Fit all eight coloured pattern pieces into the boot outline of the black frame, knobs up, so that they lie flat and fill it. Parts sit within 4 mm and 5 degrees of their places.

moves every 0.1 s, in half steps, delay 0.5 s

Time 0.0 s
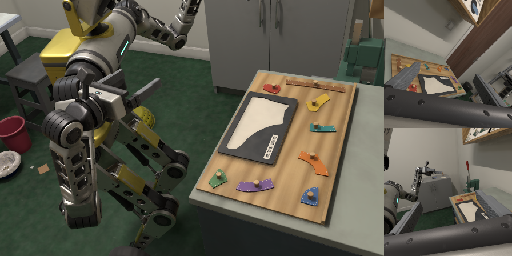C541 R456617432561507579579490440110e409684393 L521627549546507411420460456110e461686603

hold
B504500494
B512500479
B522499462
L503502495 B527499453
R500500498 B526499456
R498500500 B518500469
L498498502
L497498505
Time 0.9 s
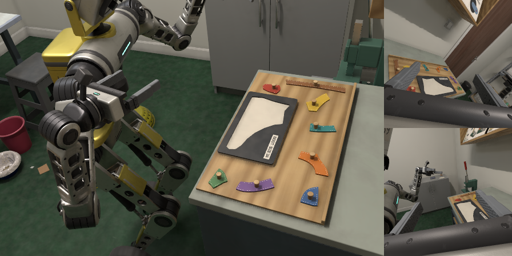C541 R456617429566507575575489435110e407684392 L527626541541507409418460460110e471686599

R498498502
hold
hold
R500500500
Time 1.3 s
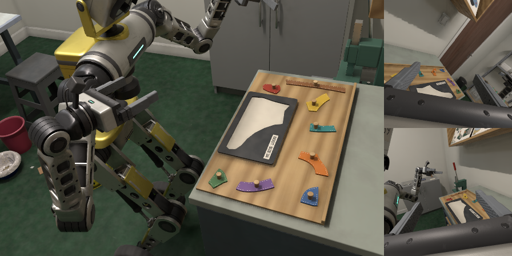C541 R457617422572507569569490428110e404684391 L539627527532507405414459468110e487686590

hold
hold
L499506492504498501484
L499516482509498505469
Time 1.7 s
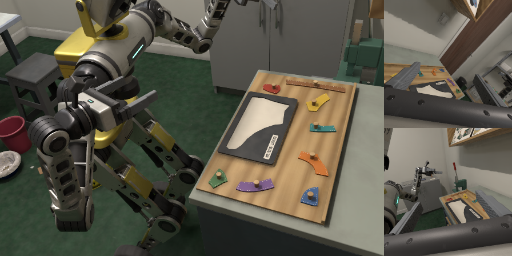C541 R456617423572507569569490429110e404684391 L538627528532507406414460468110e486686591

L501530465517494507500
L501540451524490510483
L501546443528486514500
L505548441531482515484
L509546440529478516500e542464496
L513542439524474514484
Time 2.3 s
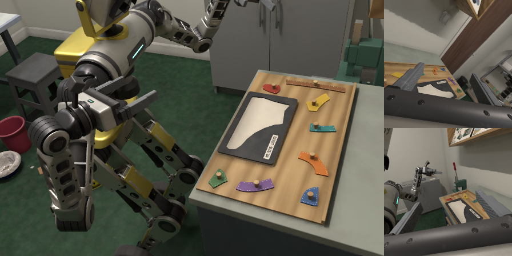C541 R456617423572507569569490429110e404684391 L538629525533512406416459465079e487684592

L518538434519470515500
L524536432517468516500
L529538423516468514500
L531540414514468514500
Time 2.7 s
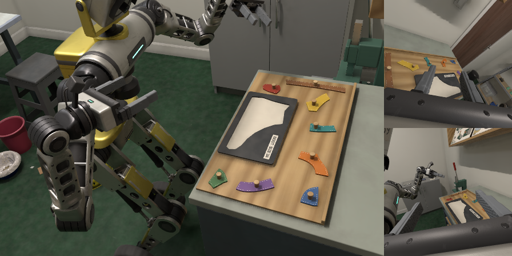C541 R456617423572507569569490429110e404684391 L538639513541535416425461447048e493677594

L532546408516472512500
L533552410518476509500
L535558414521478507500e526482407
L538566421523480505500e527462425
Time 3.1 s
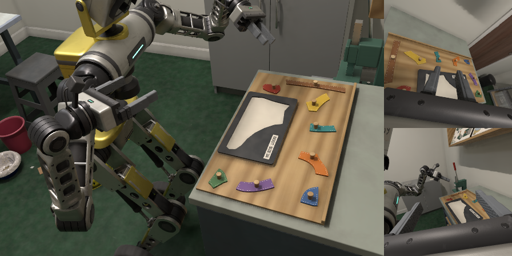C541 R456617423572507569569490429110e404684391 L543647499553551432443462427032e506672581

L544574430527480502500e524454434
L548578442529480502500e518452434
L552572458528482498500e515450439
L553562476526482496500e510454448
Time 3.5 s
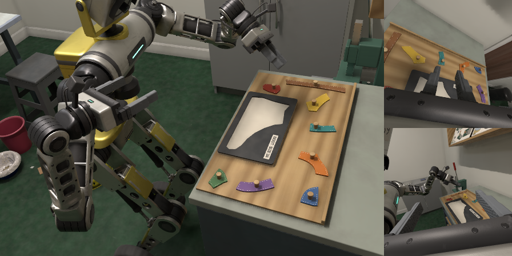C541 R456617423572507569569490429110e404684391 L550658479560563451462469413032e513669559

L541544490520486497500e504470461
L526526496512492498500e502480475
L514512498
hold
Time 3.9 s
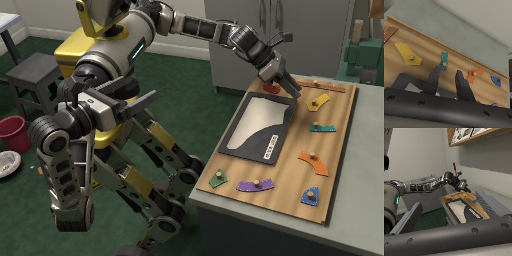C541 R456617423572507569569490429110e404684391 L559673465565572474476487404032e518659545

L500502500
hold
hold
hold
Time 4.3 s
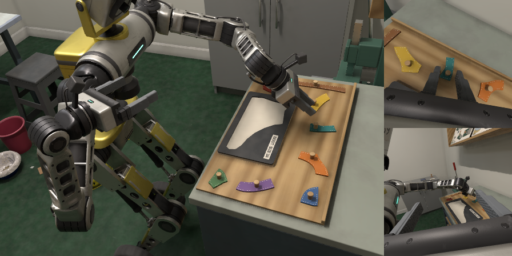C541 R456617423572507569569490429110e404684391 L567681463569572490485500401032e518654539

L502510498
L506522497e500498500
L511536494e501494496
L515544492e499500492
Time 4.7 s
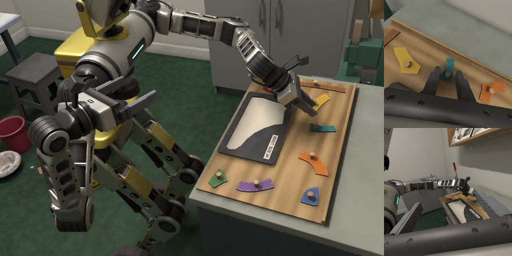C541 R456617423572507569569490429110e404684391 L567682463569572489485500401032e518654539

L513546490
L511540494e497506492
L506528497e499498496
L502514498e502492500
hold
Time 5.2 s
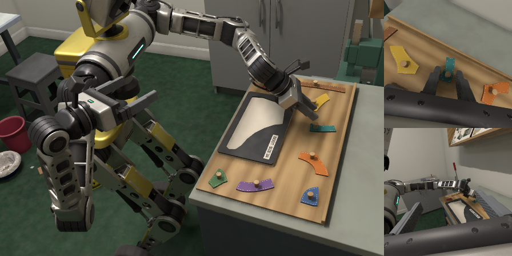C541 R456617423572507569569490429110e404684391 L569689462568572489485500401032e518654538

hold
hold
L500498500500500500468
L500500500
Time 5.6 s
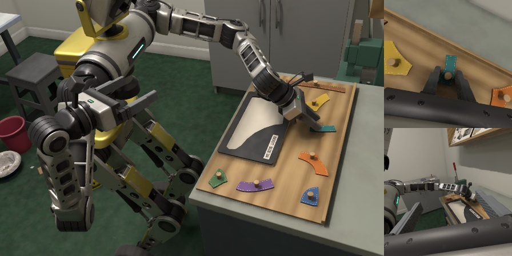C541 R456617423572507569569490429110e404684391 L571695461568572489485500401032e518654537

hold
hold
L500494500
L500484502
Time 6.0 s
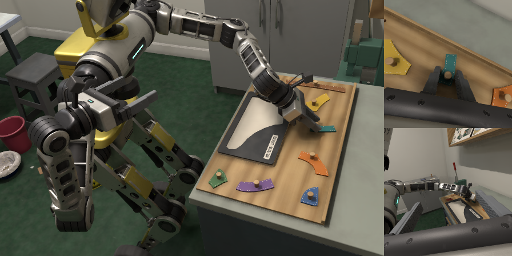C541 R456617423572507569569490429110e404684391 L571695461569572489485500401030e518654537

L500468502500504500500
L498456500500510500500
L496456503500518500500
L493462507500528500500
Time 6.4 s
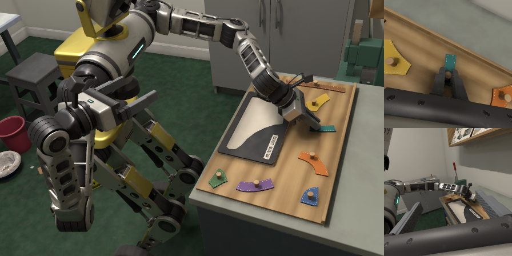C541 R456617423572507569569490429110e404684391 L571694461568572489485500401013e518654537

L490476512500534500500
L486488514500536500500
L486498516500536500500
L486502516500536500500
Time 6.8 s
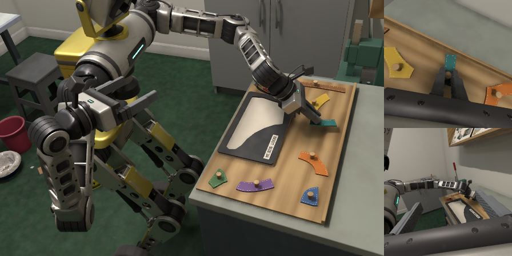C541 R456617423572507569569490429110e404684391 L570685461567572482475500403013e519650541

L484502515500538500500
L484500517500538500500
L484500517500536500500
L484502517500536502500
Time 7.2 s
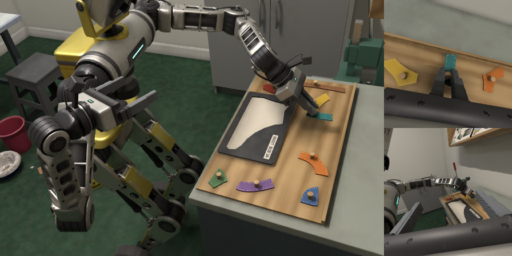C541 R456617423572507569569490429110e404684391 L568683464562572467453500412013e520649553

L484502517500538502500
L485500519500538500500
L485500519500536500500
L482500517500536500500
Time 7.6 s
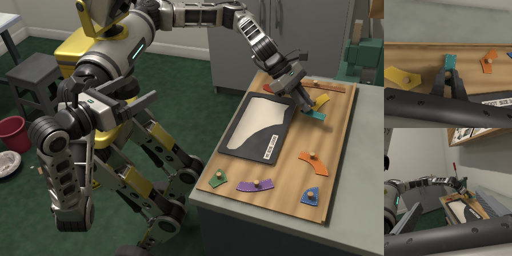C541 R456617423572507569569490429110e404684391 L564683468551572452431500428013e520649564

L483500519500536500500
L483500519500538500500
L483500519500538500500
L483500521500536500500
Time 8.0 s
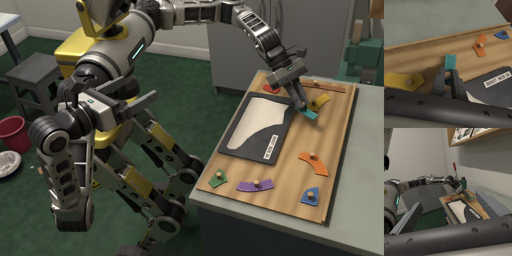C541 R456617423572507569569490429110e404684391 L561683471535572440414500449013e518649572

L483502521500536500500
L483502521500538500500
L483506521500538500500
L481508521500538500500
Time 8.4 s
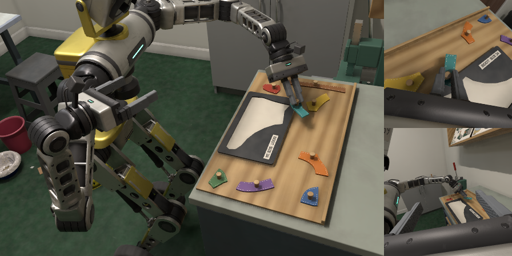C541 R456617423572507569569490429110e404684391 L557683476515572432402500478013e516649577

L481508521500538500500e501500496
L483508519500536500500
L486508516500532500500
L489508510500524500500
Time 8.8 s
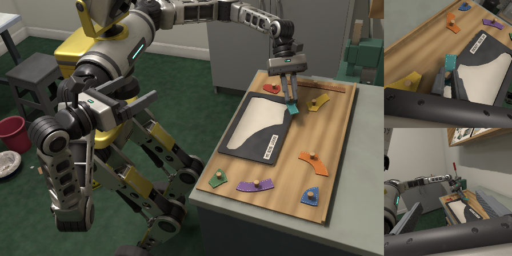C541 R456617423572507569569490429110e404684391 L554684480499572430400500502013e515651579

L495504505500516500500
L498502502502508500500
L500500502
hold
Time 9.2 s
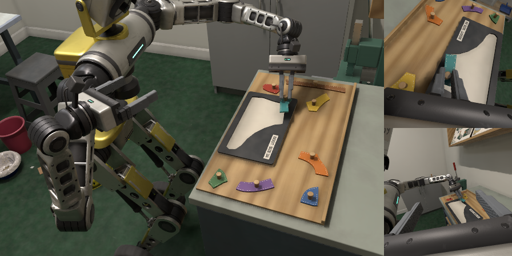C541 R456617423572507569569490429110e404684391 L550685484481572433404500528013e515652577

hold
hold
L498508502500498502500
L496516503501496504500
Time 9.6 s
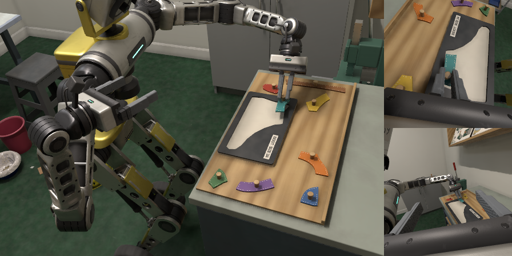C541 R456617423572507569569490429110e404684391 L549686485476572435406500535013e516652576

L496524503
L498524500
L500520500
L500514500
L502510502
L504506501500502500500
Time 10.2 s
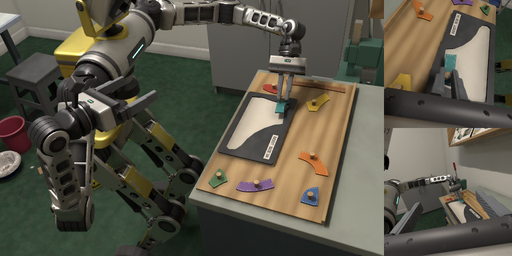C541 R456617423572507569569490429110e404684391 L549688485476572435406498533013e515653576

L504504499
L502502500
hold
hold
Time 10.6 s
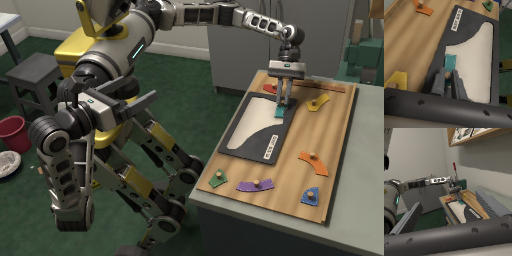C541 R456617423572507569569490429110e404684391 L549692485476572435406498533013e515654576

L500502500500500500515
L500502500500500500511
hold
hold
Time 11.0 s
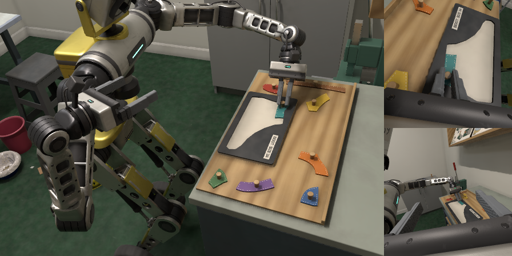C541 R456617423572507569569490429110e404684391 L549693486475572435406498534013e515655576

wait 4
L500494500
L500486500
L501476504
L500466514500498500500
L499466535502496500508
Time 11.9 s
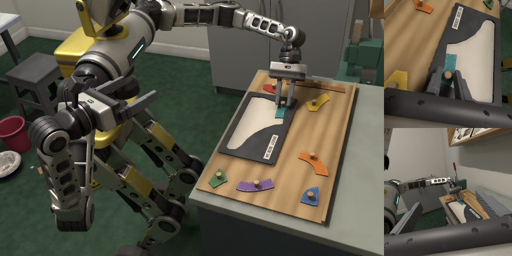C541 R456617423572507569569490429110e404684391 L549693486475572435406498534024e515655576

L499472559502494498500
L500482577502494498500
L498494591504494497500
L498504593504494497500
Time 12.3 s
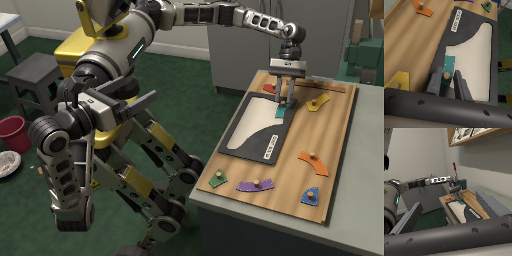C541 R456617423572507569569490429110e404684391 L549688487475572435406498533024e515653577

L498508589504494497500
L499508571502494500500
L499506549502496500500
L500504526502498500500
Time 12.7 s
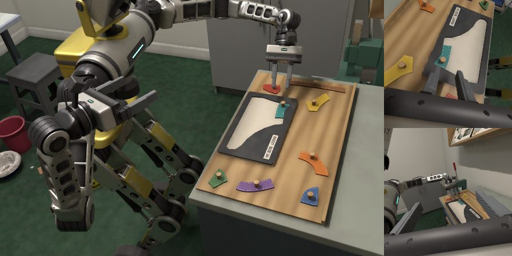C541 R456617423572507569569490429110e404684391 L549684502480573435404499529032e510650590

hold
hold
L500500500
hold
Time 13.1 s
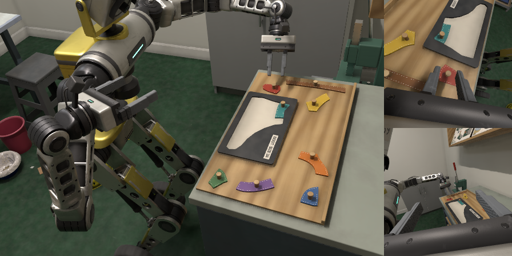C541 R456617423572507569569490429110e404684391 L549686518484575436403500525032e503649600

L500504498
L497510494
L496520486
L493528479
L492532477
L495530481
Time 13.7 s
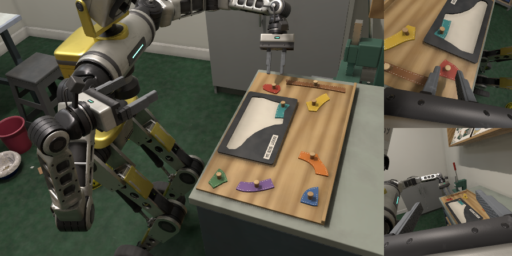C541 R456617423572507569569490429110e404684391 L549686519484575436403500524032e502649601

L496524486
L497514494
L500504498
hold
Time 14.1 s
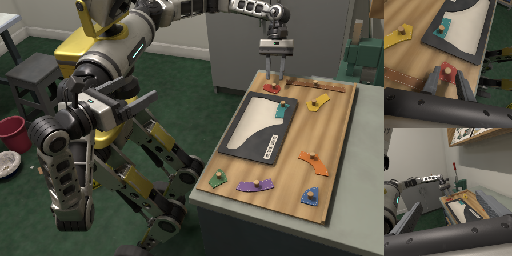C541 R456617423572507569569490429110e404684391 L548691515484575436403500525032e503651599

L500500500500498500468
hold
L500500500500500500500
hold
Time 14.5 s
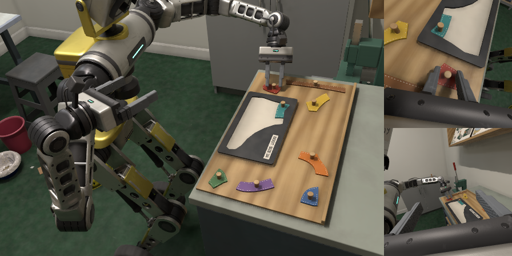C541 R456617423572507569569490429110e404684391 L547695513484575436403500524032e503652598

L500498500
L500488500
L500474498
L497458494500494500500
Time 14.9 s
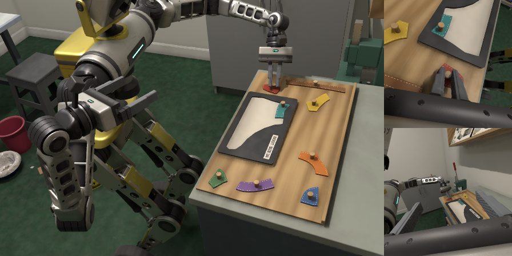C541 R456617423572507569569490429110e404684391 L547695513484575436403500524013e503652598

L494450487500486500500e498476510
L488456474500476500500
L480466461500468500500
L474482449500464500500
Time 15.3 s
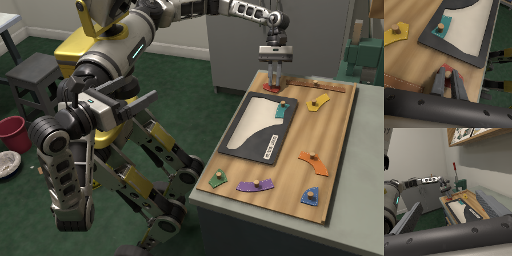C541 R456617423572507569569490429110e404684391 L547692513484575436403500524013e503651598

L471494444500462500500
L469500442500462500500
L467500444500462500500
L469500444498462500500
